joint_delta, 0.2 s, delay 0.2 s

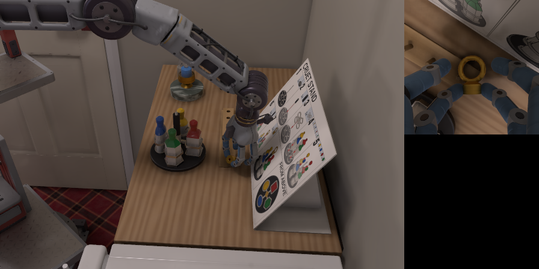R joints -42 83 46 10 58 54, 654 512 39, -18 4 -98, 94 -29 -18, 45, tips 18 -31 147, 18 30 146, -18 18 151, -18 -17 150. Torso joints 595. Base. Camera 1194 -200 827, -54 56 -62, 72 69 0

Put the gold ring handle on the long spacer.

R498343827308196572499t500501500i500500500m500482494r500518494
